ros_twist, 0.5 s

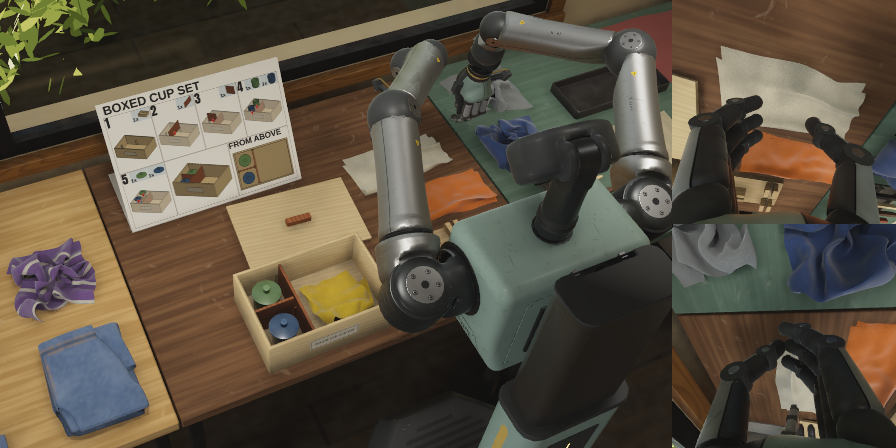R 651 -245 100, 16 0 -99, -99 -1 -16, 0, tips 0 -7 145, 23 3 146, 0 7 148, -23 2 146. L 639 -54 88, 1 0 -100, 17 -98 0, 49, tips 0 34 145, 23 -33 147, 0 -33 147, -23 -33 147. Base. Camera -566 753 1554, 55 -30 -78, -42 -91 5

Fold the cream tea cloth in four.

right_twist: {linear: {x: -0.004, y: -0.011, z: 0.009}, angular: {x: 0.00, y: 0.02, z: 0.00}}
right_gripper: {position: 0.000}
right_thumb: {thumb_x: 0.000, thumb_y: 0.002, thumb_z: 0.000}
right_index: {index_x: 0.000, index_y: 0.000, index_z: 0.000}
right_middle: {middle_x: 0.000, middle_y: 0.000, middle_z: 0.000}
right_ring: {ring_x: 0.000, ring_y: 0.000, ring_z: 0.000}
left_twist: {linear: {x: -0.004, y: -0.015, z: -0.001}, angular: {x: 0.04, y: 0.02, z: -0.18}}
left_gripper: {position: 0.049}
left_thumb: {thumb_x: 0.000, thumb_y: 0.000, thumb_z: 0.000}
left_index: {index_x: 0.000, index_y: 0.000, index_z: 0.000}
left_middle: {middle_x: 0.000, middle_y: 0.000, middle_z: 0.000}
left_ring: {ring_x: 0.000, ring_y: 0.000, ring_z: 0.000}
cmd_vel: {linear: {x: 0.000, y: 0.000}, angular: {z: 0.000}}
